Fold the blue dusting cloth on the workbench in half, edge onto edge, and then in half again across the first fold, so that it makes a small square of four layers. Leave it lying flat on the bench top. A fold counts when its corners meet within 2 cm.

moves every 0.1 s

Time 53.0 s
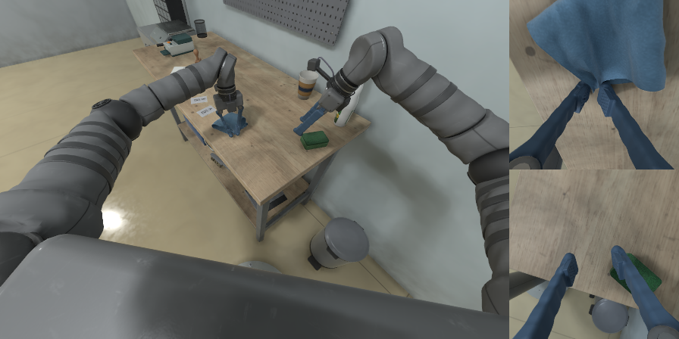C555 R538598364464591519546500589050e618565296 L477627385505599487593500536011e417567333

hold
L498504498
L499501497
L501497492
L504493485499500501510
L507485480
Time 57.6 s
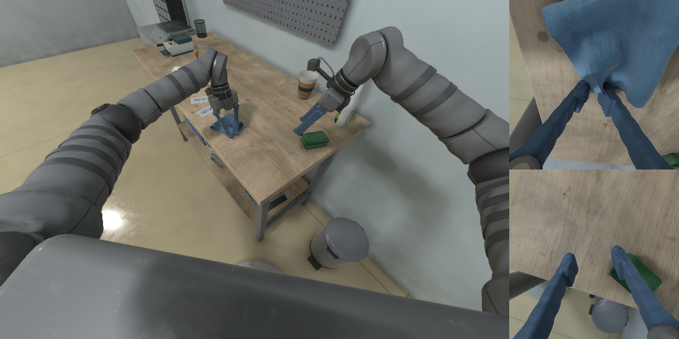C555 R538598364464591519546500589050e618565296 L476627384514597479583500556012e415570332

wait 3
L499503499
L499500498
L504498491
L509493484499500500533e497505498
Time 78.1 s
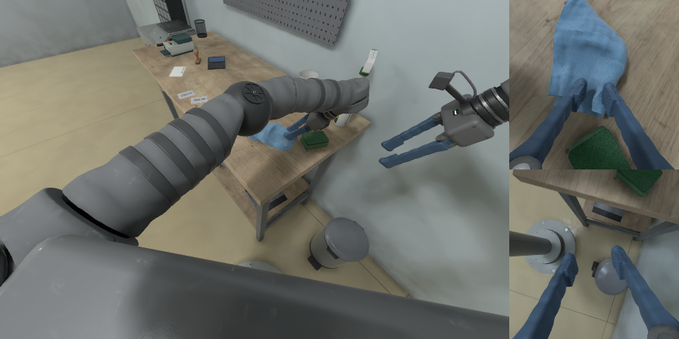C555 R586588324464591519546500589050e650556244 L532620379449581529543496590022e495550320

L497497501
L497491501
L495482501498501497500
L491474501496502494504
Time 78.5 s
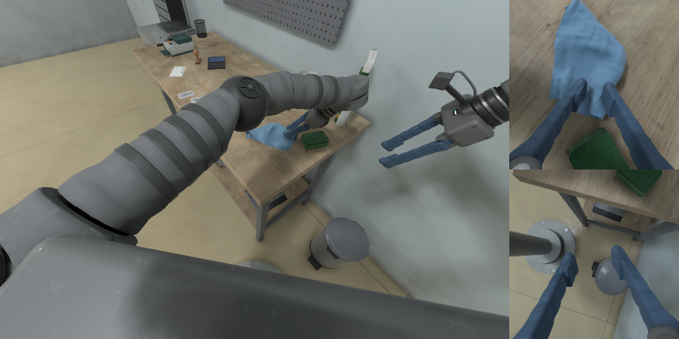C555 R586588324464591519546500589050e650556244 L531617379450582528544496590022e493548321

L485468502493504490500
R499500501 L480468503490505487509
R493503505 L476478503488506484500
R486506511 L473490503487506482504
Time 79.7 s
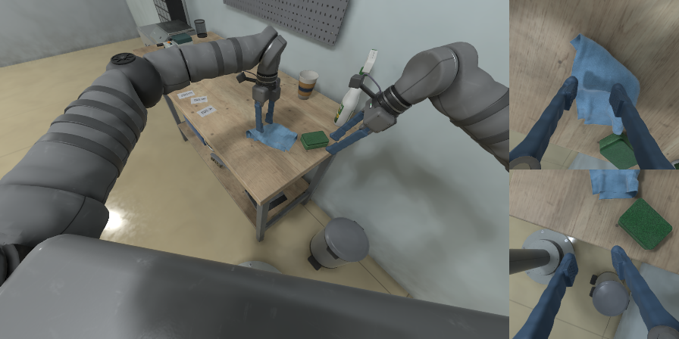C555 R558600346463591516541501591050e637565274 L507612382502600497559501581050e438546338

R442524544501496500500 L476505502489505485500e463521497
R442524544501496500500 L480505502491504487500
R444524543 L486503501
R447523541501497500500 L493502501497502495500
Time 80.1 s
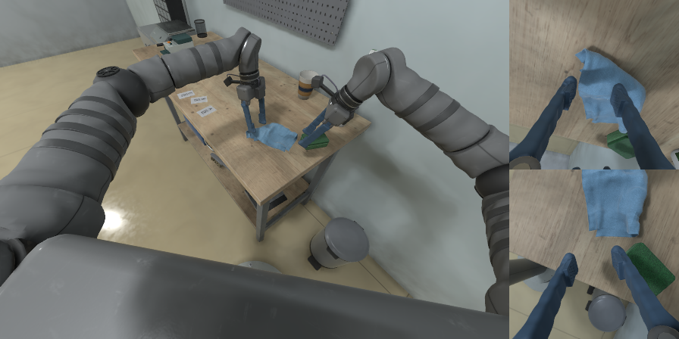C555 R542606358462592514537501593050e623569291 L502614382514598488562500578050e428552337

R453520536
R461516530501498500500 L499500500
R474511520
R486506511
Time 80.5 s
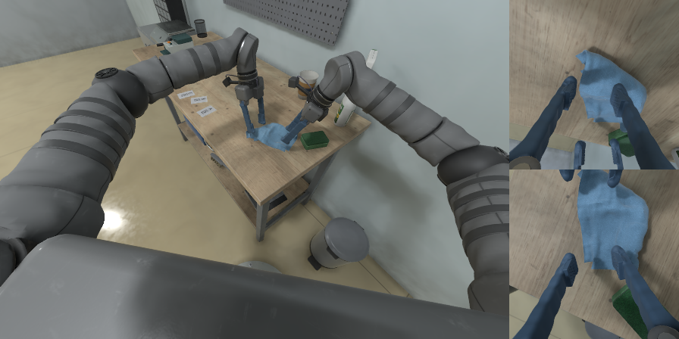C555 R529612368462592513535501594050e610571300 L501614382516598487563500577050e427552336

L500500500
hold
hold
hold
R499503500500501500495 L497502500505500498496
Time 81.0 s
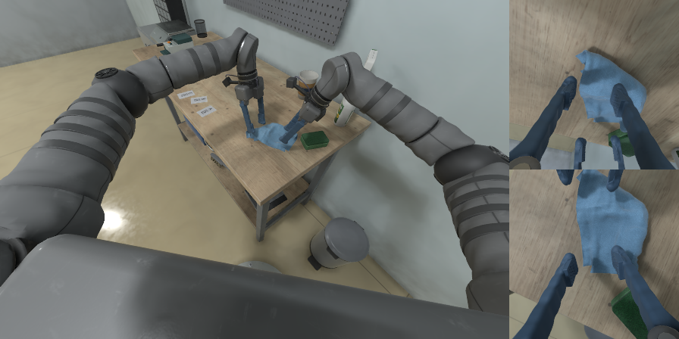C555 R528612369462591514535500594050e609571301 L501614382516598487563500577050e427552337

R499507501500502499488 L494504499510501496491
R497511501500503498500 L491505499515502493500
R497513501500504498481 L490506498518502491486
R497514501499504498500 L489506499520502490500
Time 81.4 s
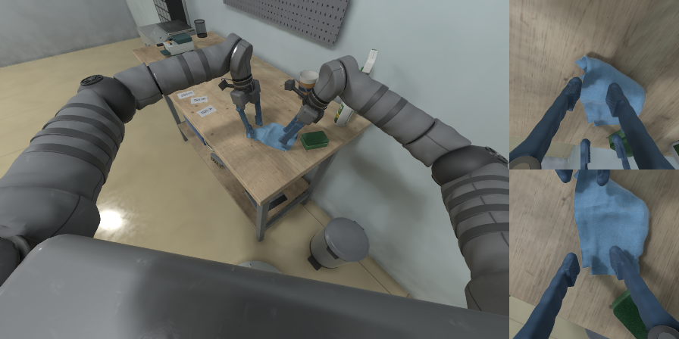C555 R527615369464592515537500593034e608572301 L499615382521598499564487576036e417556334

R497515500499505498494e495510500 L489505499521502489495
R497515501 L489505498522503489500
R497516500500503499500 L488505498522503489494
R498515501 L488505498522503490500
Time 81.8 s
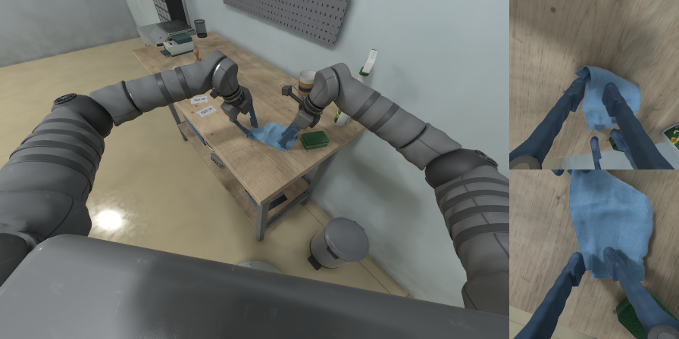C555 R526619369466593516541500591028e607575301 L495617382532592521563463568025e401563328

R499515500 L490505499521503490500
R500514500 L498508504516502492500
R501513500 L506511509511501494500
R501510500 L511513512
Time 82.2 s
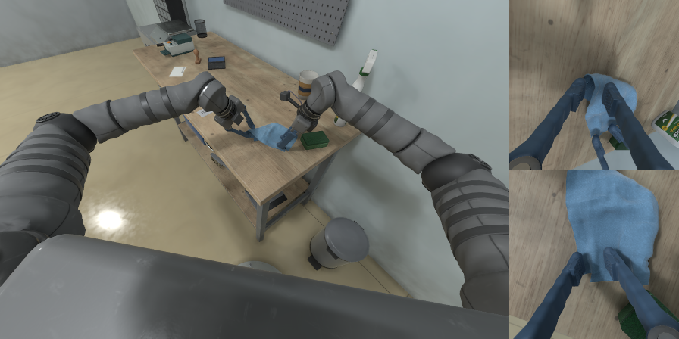C555 R526624370466593516542500591028e606577301 L494619383540584537560445558025e393569322

R501508500 L513512512503501498500
L510508509
L505505505501500500500
hold
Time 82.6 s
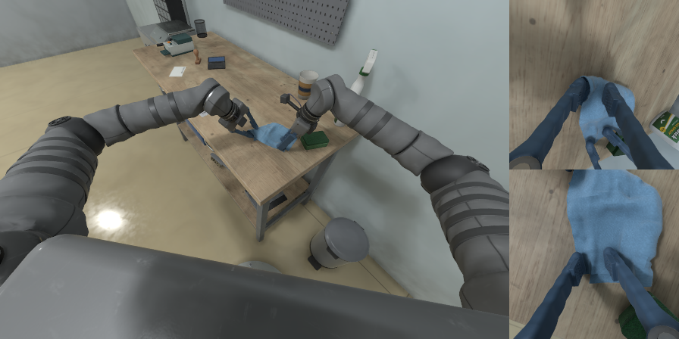C555 R526626369466593516542500591028e606578300 L497622386542582539560443556025e395572322

hold
hold
hold
R500501501499500500493 L501500501500500500494
R500501502499501500486 L501501502500500500489
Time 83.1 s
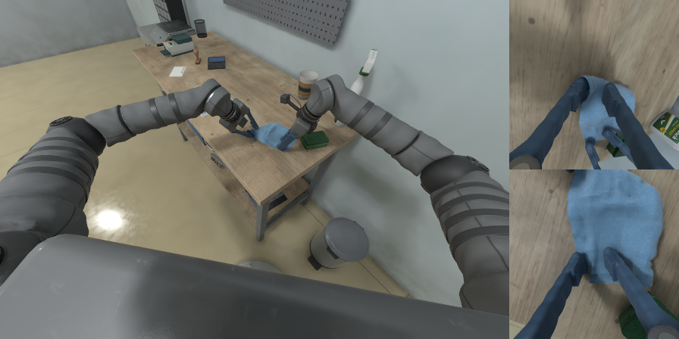C555 R526626369466593516542500591028e606578300 L497623386542582539560443556025e395572322

R500502503
R501502503 L501502502
hold
hold
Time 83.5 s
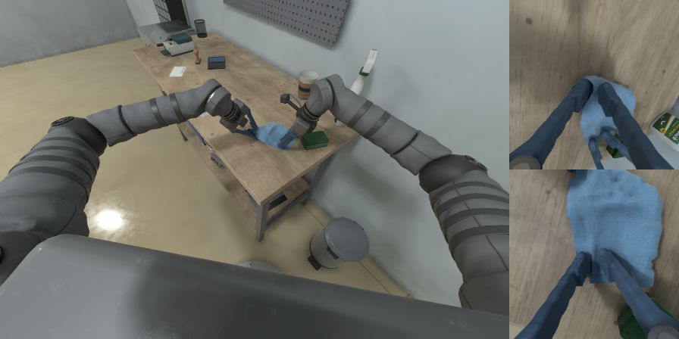C555 R526626370466593516543500590014e606578301 L497623386542582539560443556014e396572323

hold
R500501500500500500493 L500500500500501500486
R500501500500500500493
R500500500500500500495
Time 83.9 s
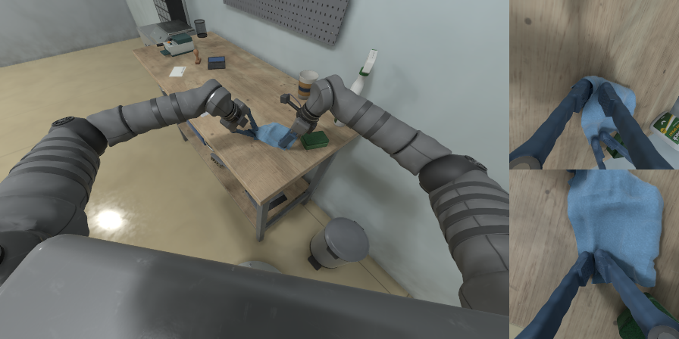C555 R526627370466593516543500590004e606578301 L497623386542582539560443556010e396572323

R500500500
hold
hold
hold
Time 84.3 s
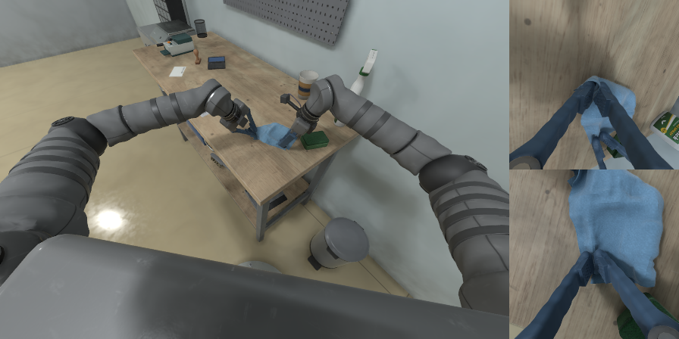C555 R526627370466593516543500590002e606578301 L497623386542582539560443556001e396572323

hold
hold
hold
hold
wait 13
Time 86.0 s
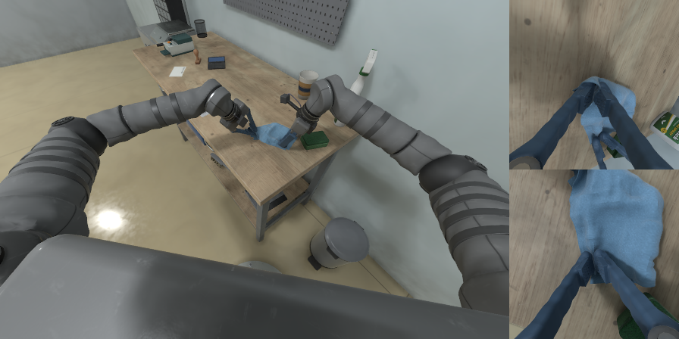C555 R526627370466593516543500590001e606578301 L497623386542582539560443556001e396572323

hold
hold
hold
hold
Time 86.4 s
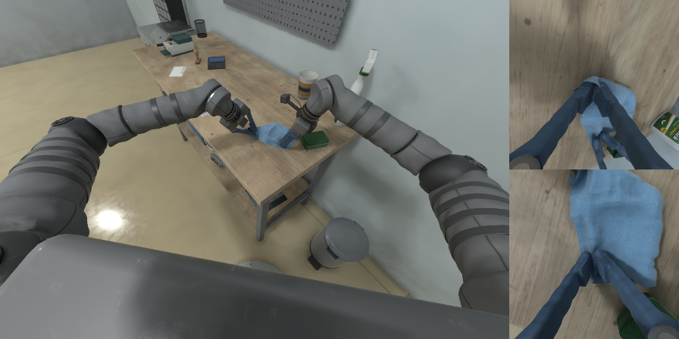C555 R526627370466593516543500590001e606578301 L497623386542582539560443556001e396572323

hold
hold
hold
hold
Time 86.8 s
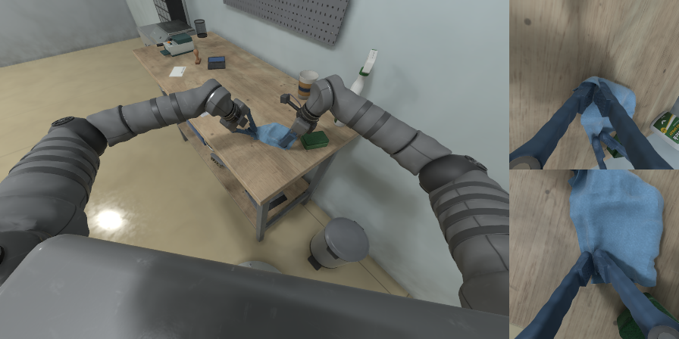C555 R526627370466593516543500590001e606578301 L497623386542582539560443556001e396572323

hold
hold
hold
hold
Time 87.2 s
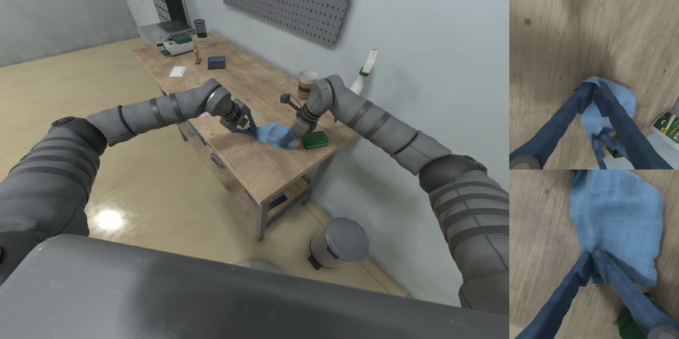C555 R526627370466593516543500590001e606578301 L497623386542582539560443556001e396572323

hold
hold
hold
hold
hold
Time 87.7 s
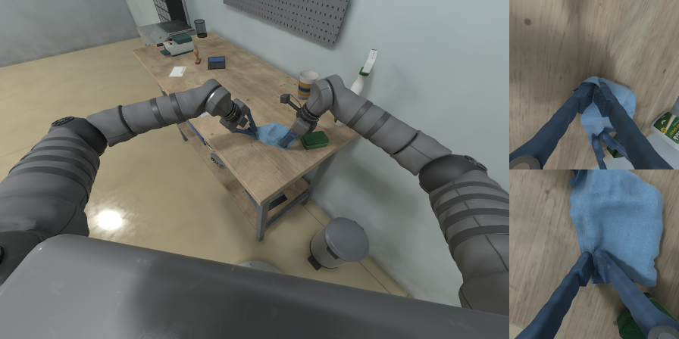C555 R526627370466593516543500590001e606578301 L497623386542582539560443556001e396572323

hold
hold
hold
hold
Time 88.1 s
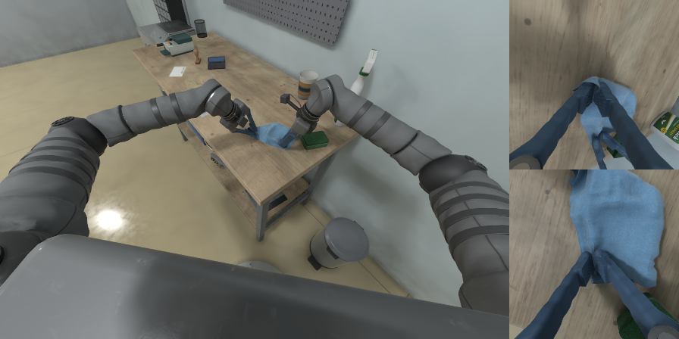C555 R526627370466593516543500590001e606578301 L497623386542582539560443556001e396572323

hold
hold
hold
hold
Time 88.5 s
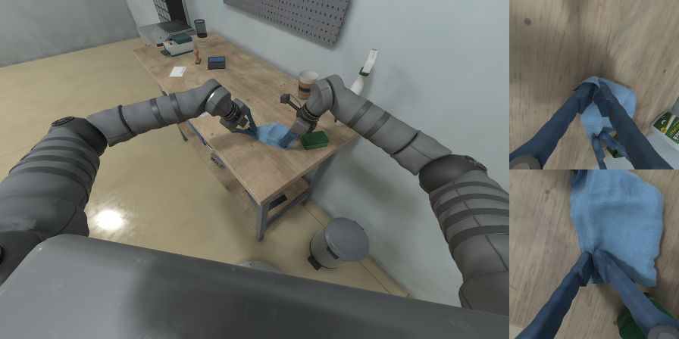C555 R526626370466593516543500590001e606578301 L497623386542582539560443556001e396572323

hold
hold
hold
hold
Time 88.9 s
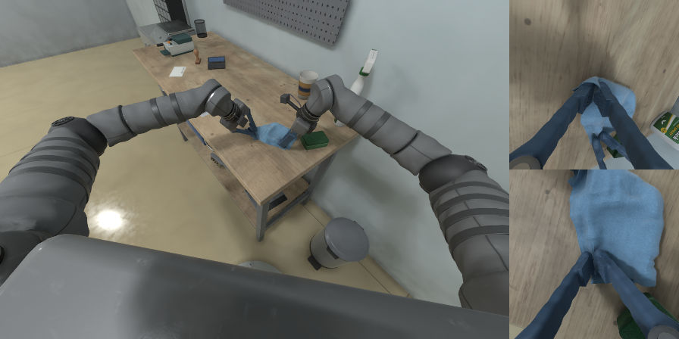C555 R526627370466593516543500590001e606578301 L497623386542582539560443556001e396572323

hold
hold
hold
hold
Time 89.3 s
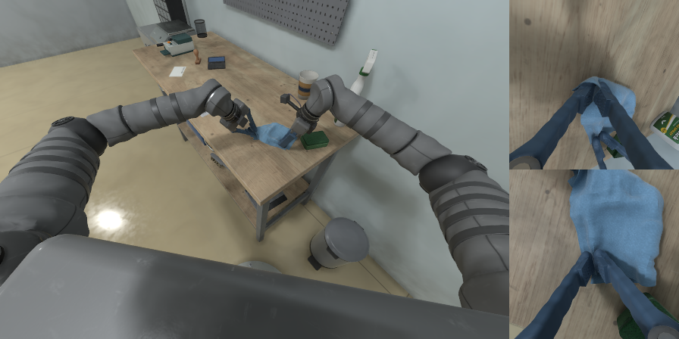C555 R526627370466593516543500590001e606578301 L497623386542582539560443556001e396572323

hold
hold
hold
hold
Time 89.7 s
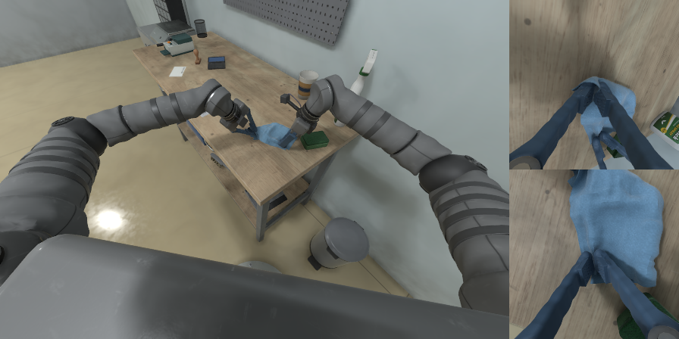C555 R526627370466593516543500590001e606578301 L497623386542582539560443556001e396572323

hold
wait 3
R499491500 L499491500499498501500
R499481499501500499500 L498481499497496502500
R498467499502500499500 L497467498494494504500
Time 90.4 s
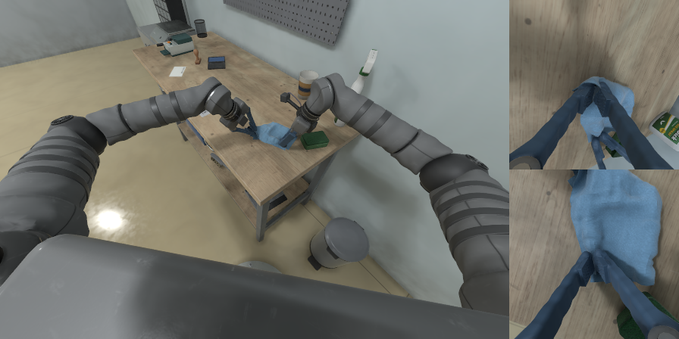C555 R526625370466593516543500590001e606577301 L497621386541583539560444557001e396571323

R497458498503501499500 L496457497492492506500
R496450498504501499500 L495449497490491507500
R495446497504501498500 L494444496489491508500
R494443496504501498500e499470508 L493442496489490509500
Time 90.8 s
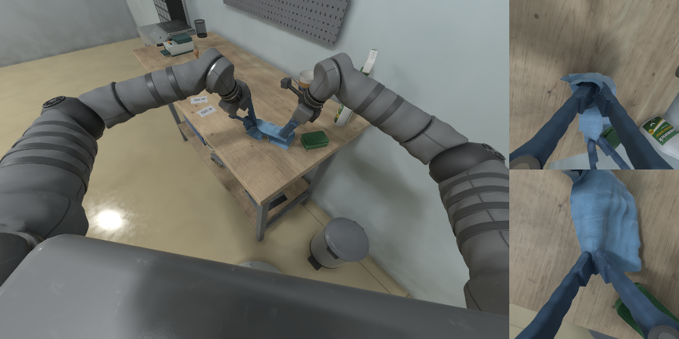C555 R525611370468593520544496590001e607570303 L496607385532588534558453567001e400560327

R493442495503501498500e496469509 L491441495489490509500
R488444492503501498500 L487443492489490509500
R483446489503501498500 L482444488489490508500
R478449485503500498500 L477446486490491508500
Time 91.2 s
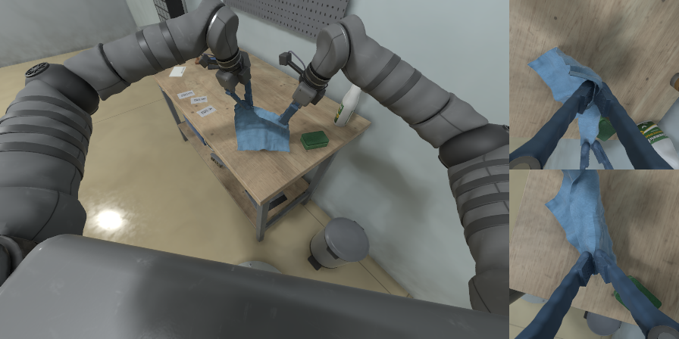C555 R522593368470592523545492589001e605560306 L492590383521594526554467577001e405545330

R475450483503500499500 L474447484490491508500
R475452483503500499500 L473450484491492507500
R476455483503501499500 L474452484491492507500
R479461485 L477459486492493506500
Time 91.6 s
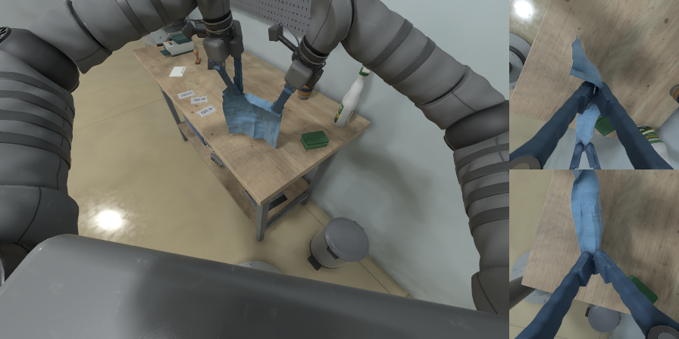C555 R515578363471592527545488589001e601550309 L484574379512598518549478585001e405532329

R483469488502501499500 L481466488493494505500
R489480492 L488478492
hold
hold
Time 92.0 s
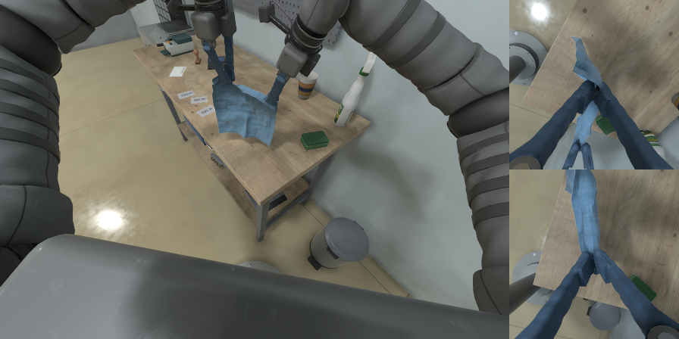C555 R510571360472592528545486588001e598544310 L480566376507599513545485588001e406525327

R499498499
hold
hold
R500500500
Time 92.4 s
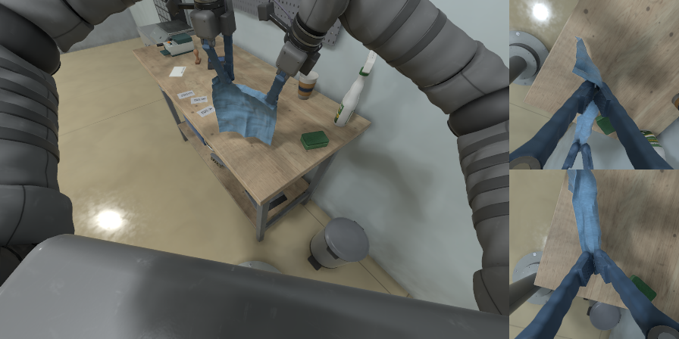C555 R510570359472592529545486588001e598544310 L479565375507599513545486588001e406525327

hold
hold
hold
hold
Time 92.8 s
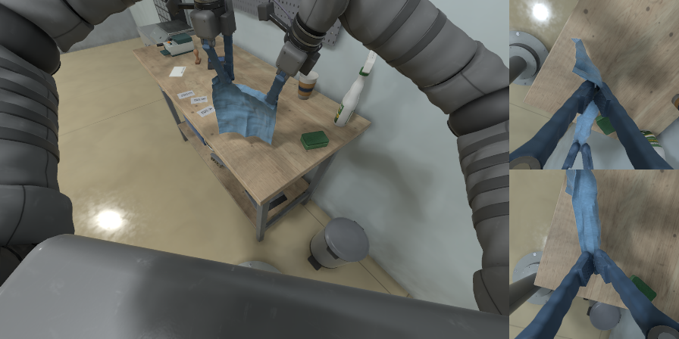C555 R510570359472592528545486588001e598544310 L479565375507599513545486588001e406525327

hold
hold
hold
hold
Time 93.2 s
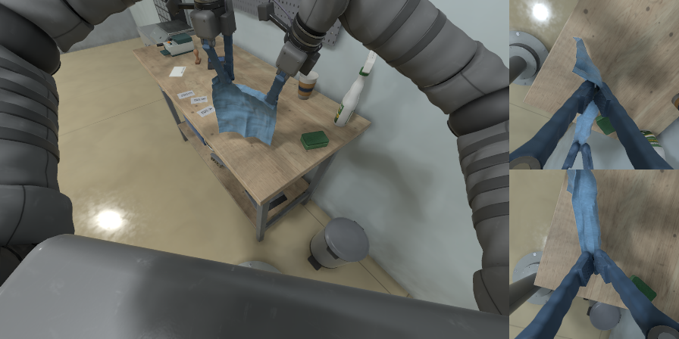C555 R510570359472592528545486588001e598544310 L479565375507599513545485588001e406525327

hold
hold
hold
hold
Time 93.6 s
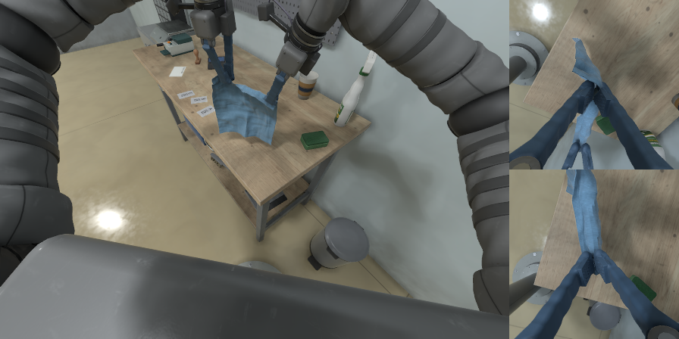C555 R510570359472592528545486588001e598544310 L479565375507599513545486588001e406525327

hold
hold
hold
hold
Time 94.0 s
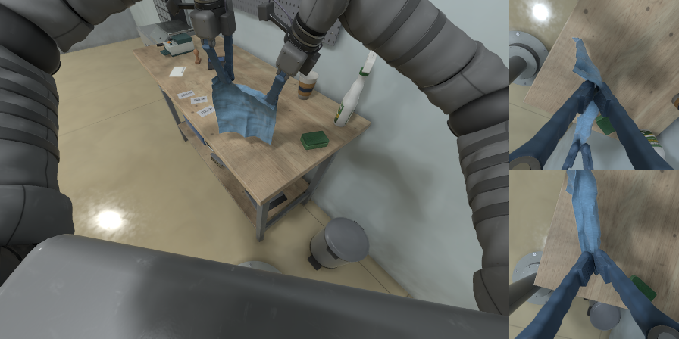C555 R510570359472592528545486588001e598544310 L479565375507599513545486588001e406525327

hold
hold
hold
hold
